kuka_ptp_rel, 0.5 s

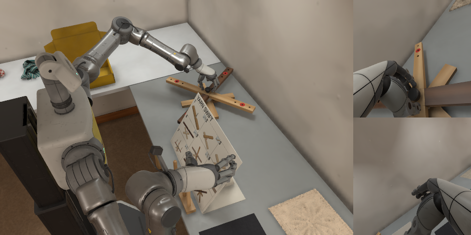R joints 13 62 55 129 -95 92 -93, 423 -370 456, 53 73 -42, 81 -59 0, 104, tips 9 -10 133, 25 112 135, 7 113 135, -11 113 131. L joints 81 70 -100 95 83 -27 20, 728 334 92, -1 0 -100, -88 48 1, 37, tips 14 -24 134, 26 -78 135, 7 -77 135, -11 -44 69. Torso joints 686. Base. Camera 193 -866 1125, 20 70 -69, 94 -33 -6

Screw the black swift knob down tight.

R: PTP_REL {A1 -0.08, A2 -0.14, A3 -0.01, A4 -0.07, A5 -0.06, A6 -0.04, A7 -0.18}
L: PTP_REL {A1 -4.41, A2 -4.23, A3 5.31, A4 5.66, A5 -31.67, A6 -31.73, A7 66.70}
L: GRIP(37.1)
L: SET_ring({ring_x 0.0, ring_y 0.4, ring_z 1.7})
SET_base({forward 0.0, left 0.0, turn_left 0.05})
